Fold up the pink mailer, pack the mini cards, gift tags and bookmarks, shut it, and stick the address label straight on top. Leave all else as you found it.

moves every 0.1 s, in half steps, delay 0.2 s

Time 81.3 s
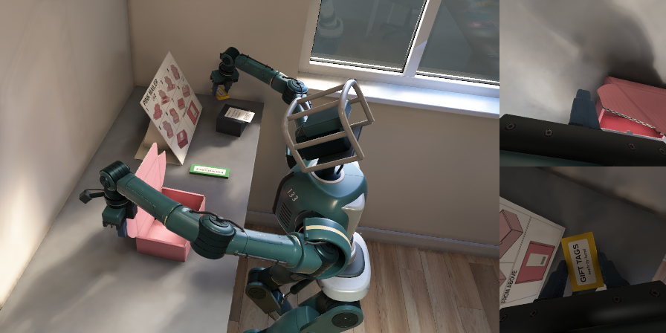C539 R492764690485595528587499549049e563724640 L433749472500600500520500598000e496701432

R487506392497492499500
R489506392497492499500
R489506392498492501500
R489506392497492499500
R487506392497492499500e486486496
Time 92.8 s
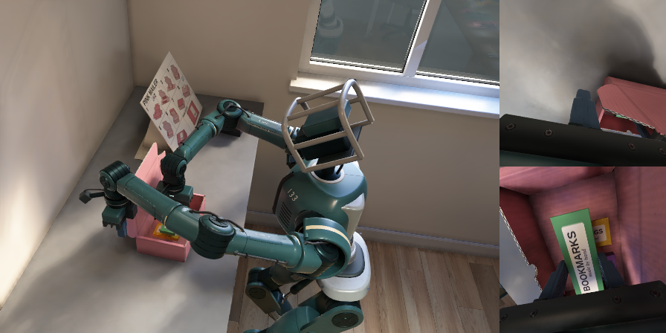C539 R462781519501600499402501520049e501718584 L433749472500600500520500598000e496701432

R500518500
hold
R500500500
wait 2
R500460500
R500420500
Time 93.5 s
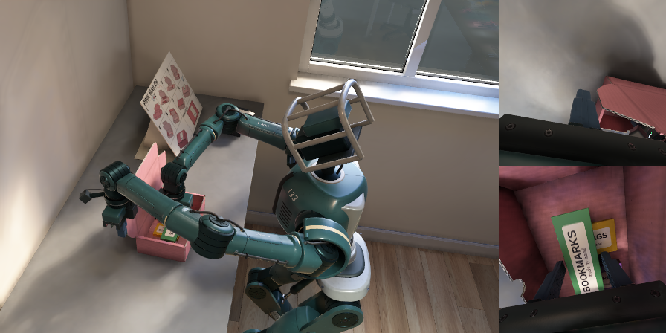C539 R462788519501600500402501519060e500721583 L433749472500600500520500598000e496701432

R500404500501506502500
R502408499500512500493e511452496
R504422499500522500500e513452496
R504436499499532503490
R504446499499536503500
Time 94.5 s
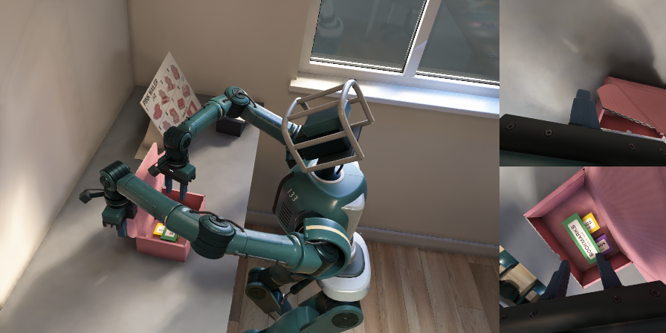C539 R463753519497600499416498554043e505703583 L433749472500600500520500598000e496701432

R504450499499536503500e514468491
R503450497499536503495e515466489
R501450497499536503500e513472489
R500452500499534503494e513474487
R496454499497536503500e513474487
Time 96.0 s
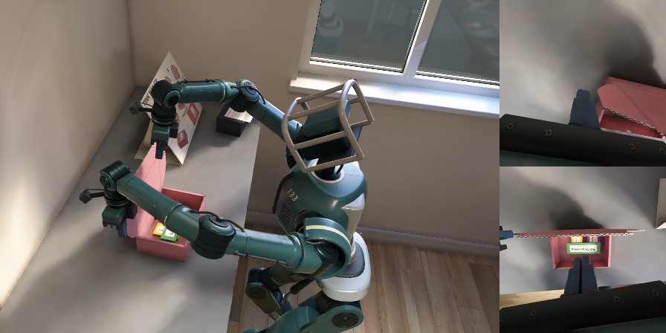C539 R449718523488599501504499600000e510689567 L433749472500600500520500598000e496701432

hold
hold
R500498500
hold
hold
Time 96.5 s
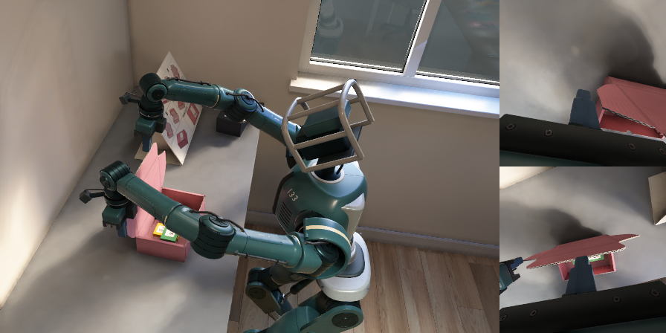C539 R441716526487599502520501598000e509691558 L433749472500600500520500598000e496701432

R500510500
R500522500502500499500
R498528501e501500515
R500526500e502498518
R513522500e502498531
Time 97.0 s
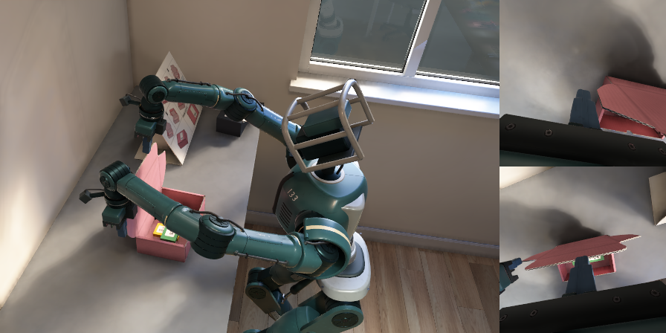C539 R441718526487599503520500598000e508691560 L433749472500600500520500598000e496701432

R522520497e503496539
R528526495e505496540
R534530495
R540538493
R540548495
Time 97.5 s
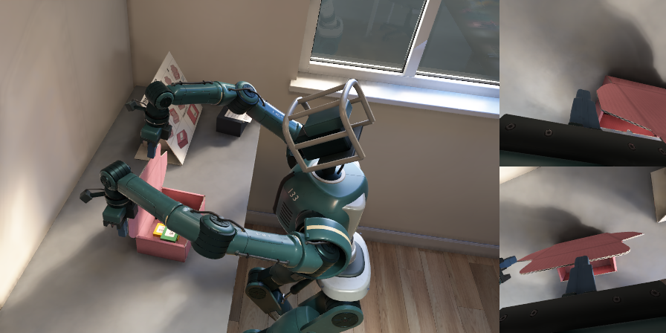C539 R444721526486599503520500598000e510689568 L433749472500600500520500598000e496701432

R532560496
R523564499
R516558499
R511554501
R501556502e493514511
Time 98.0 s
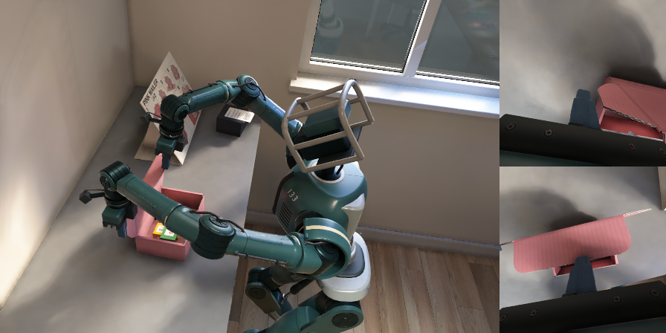C539 R455731523486599503519500598000e511689578 L433750472500600500520500598000e496701432

R491556503
R481550506
R483542506
R516518497
R551496496
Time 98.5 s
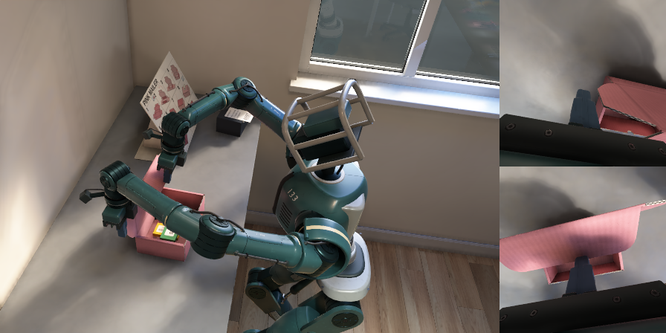C539 R455744524487599503519500598000e509694581 L433749472500600500520500598000e496701432

R557488525e525480542
R540496563501500496500e530490564
R526500584500500494500e531504574
R520502590498500494500e534512575
R516504594498500494500e537516574
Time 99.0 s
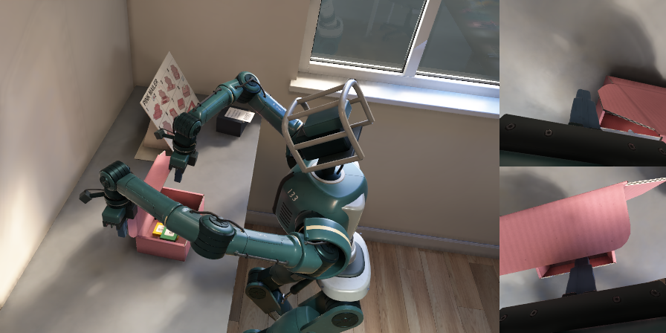C539 R464745527487599503519500598000e513692590 L433749472500600500520500598000e496701432

R512506593500500494500e534518565
R492508585499500492500e522520547
R470510573499500492500
R451514561500500494500
R440516547500500494500
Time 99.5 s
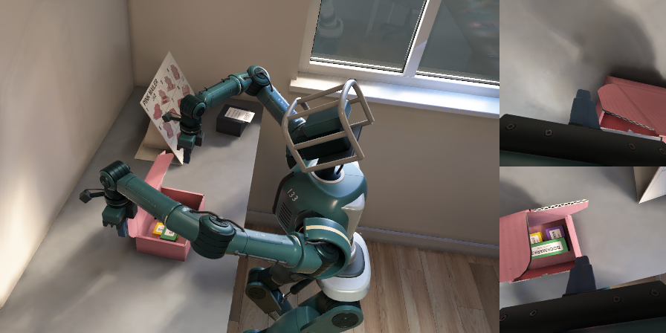C539 R468746554493600501519500598000e522697609 L433749472500600500520500598000e496701432

R433516539500500494500
R436516536500500494500
R461510523
hold
hold
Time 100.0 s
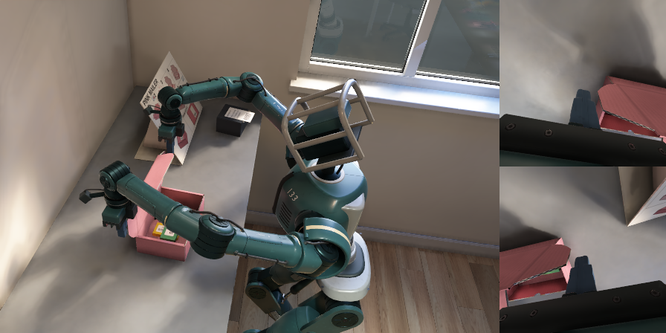C539 R452751568500600500519500598000e516703606 L433749472500600500520500598000e496701432

hold
R498500494500506500500 L502502506500498500500
R496500489500510500500 L504502513
R497500486500510500500 L507500515500498500500
R498500488500510500500e499492492 L507502515500498500500
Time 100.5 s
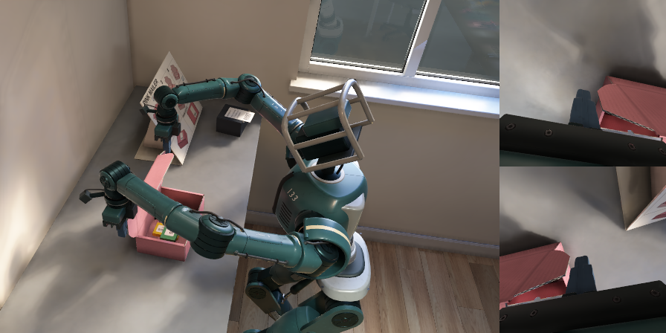C539 R451751569500600501520499598000e515703605 L433749472500600500520500598000e496701432

R498500488500512500500 L505502515500498500500
R500500487500510500500 L504502513500498500500
R509502489498506501500
R517500488 L501500504
R523500486499498498500
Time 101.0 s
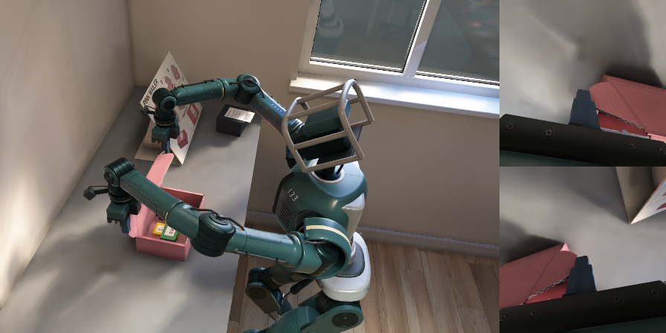C539 R450751565501600501531499595000e514702603 L435750476500600500518500598000e495701433

R527500485498494494500 L501502502
R531502479497488491500
R533502472496482487500
R531502466494482483500
R527502460494486483500
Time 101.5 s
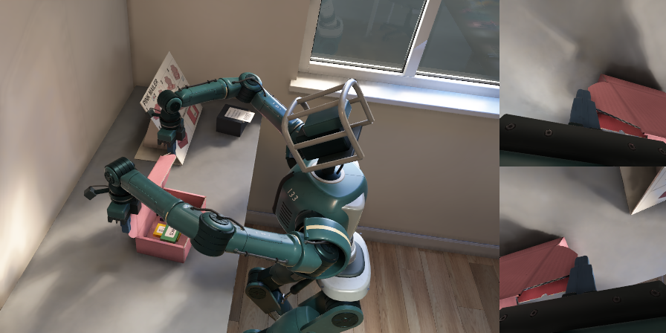C539 R455751563503600500529499596000e516702605 L435750476500600500517500598000e495701433

R520502458496492482500e484498472
R515502457496496482500
R506504456497498484500
R501504460497500486500
R500504475497500492500
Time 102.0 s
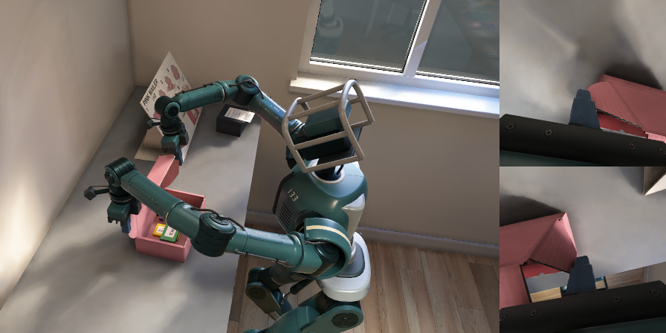C539 R463751554518598498518499598000e512702599 L435750476500600500517500599000e495701433

R501502491
hold
hold
R499500498 L501502502500484500500
R499500496 L503502501500472500500
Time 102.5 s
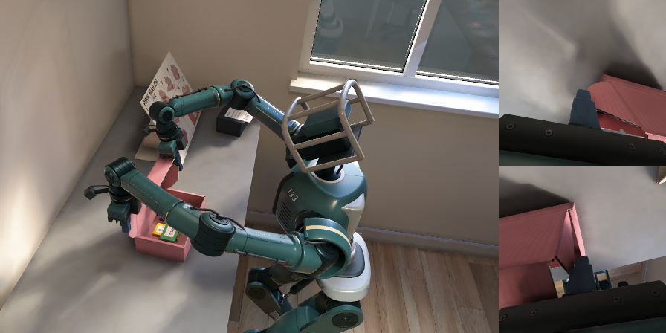C539 R463751548525597496518500598000e509703595 L435750477500600500517500598000e495701433

L509502503500480500500
L519502506
L527502506501502497500
L531502504500506494500
L536502507499510490500
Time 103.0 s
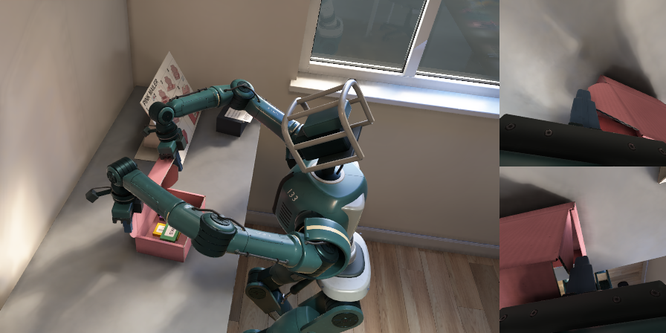C539 R463751547525597496518500598000e509703594 L437750477500600500504500600000e496700432

L540502512499516485500
L540502520500516481500
L538502525498514482500
L534504531499510484500e494498525
L528504535499504484500
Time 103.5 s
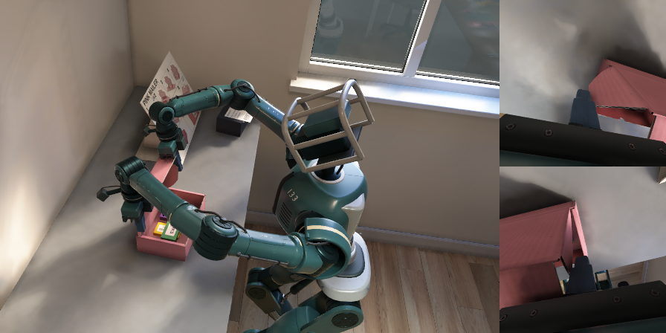C539 R463751547525597495518500598000e509703595 L446750479510599498513500599000e497700430

L522504539497500484500
L517504539497500486500
L511504526499500490500
hold
hold
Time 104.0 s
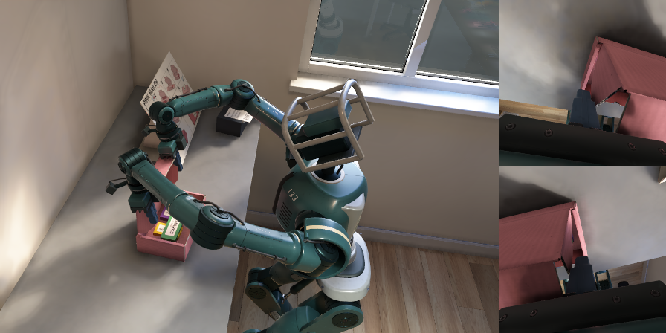C539 R463751547525597495518500598000e509703595 L453750487523597496517500598000e495700439

L500500500
R499500504 L497500497
R495500529501500502500 L485500473501500502500
R487500555501500504500 L470502453502500506500
R473502558503500508500 L456502456501500508500
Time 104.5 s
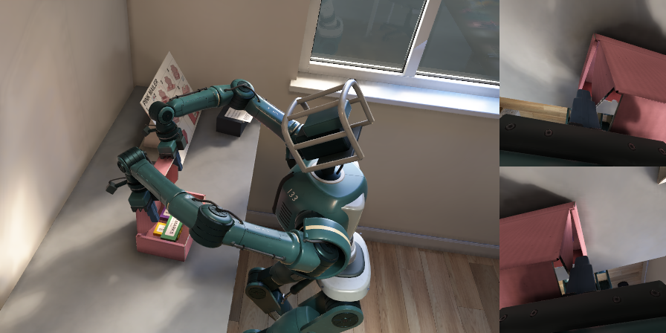C539 R463751548525597496518500598000e509703595 L453750488525597496517500598000e494701440

R460502543503500509500e503500503 L447504473501500508500
R455508517501506510500e494498487 L452510501501494510500
R458512495501510510500 L465514520501490510500
R476510491 L482508516501494508500
L494504506
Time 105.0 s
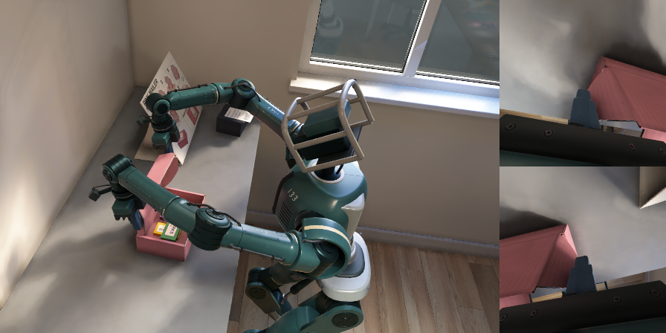C539 R454753558518598496521500598000e510704597 L441751482518598498514500599000e493703440

R500500500501502502500
hold
R500500500500500500500
R501500497 L501500502
R503500489499500498500 L504498511499500498500
R505500477499502498500 L508498525499502496500
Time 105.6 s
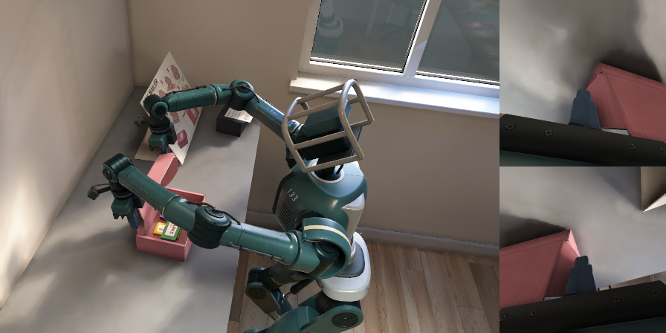C539 R452753558515599497523500597000e509704596 L440752483515599498513500599000e493704442

R506502475499504498500 L509500528
R506502475 L511500526499502498500
R504500473 L508500525
R503500476501500502500 L508502523501500502500
R509504482503500514500 L513504513503500516500e515476463
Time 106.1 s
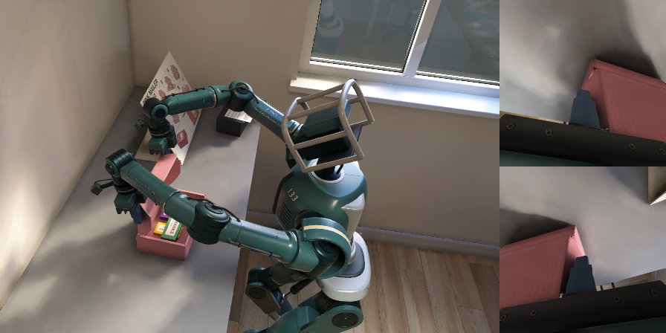C539 R453753553517599496525500597000e508704594 L441752488517598497514500599000e492704446

R521508487505500528500 L522506503506500530500e526460426
R527512487508498535500 L528510501508502535500e530464420
R525514487508498537500 L526512502508502537500
R523516488506500536500 L524514503508502537500
R523518488506500536500e530480526 L524516503508502535500
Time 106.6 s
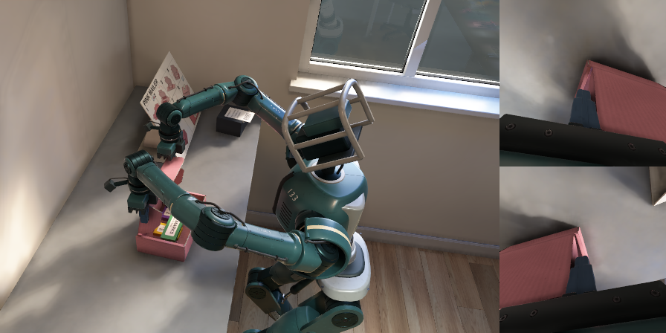C539 R457755550499600500525500597000e513701600 L446754490499600501514500599000e497698434

R522522491508498535500 L525518504508500535500
R522524491508498535500 L523518505508500535500
R518524492508498535500 L523520505508502535500
R516526492508498535500 L520522504506502536500
R516526492508500535500 L518522504506502536500
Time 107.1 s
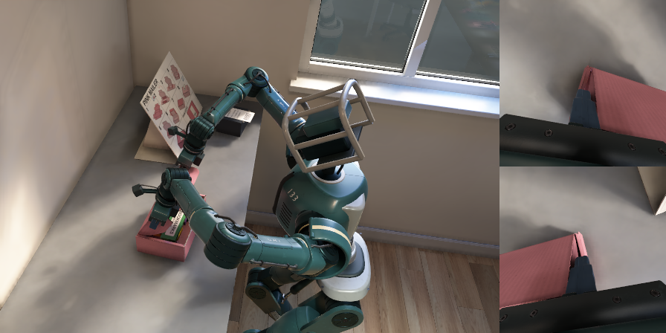C539 R463759548464593507525503597000e521697608 L452758488464593508514497599000e505693419

R515528493508500535500 L516524505506502536500
R512526492508498535500 L516524505508502535500
R511526494506498532500e482502478 L515524506507502534500
R506518494504498520500 L511516507505502522500
hold
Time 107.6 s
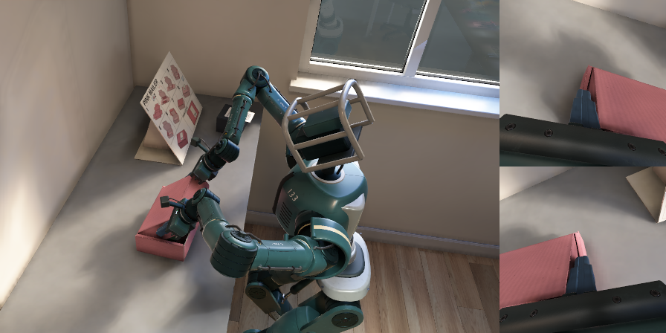C539 R467765547437577513524504597000e521697608 L456763488438577512515496599000e508694413

hold
hold
R510496518504496499500 L496498480499502496500
R520488540510490499510 L489496455499502492500e526520445
R531468549525478498509 L481492437501502483500e537530429
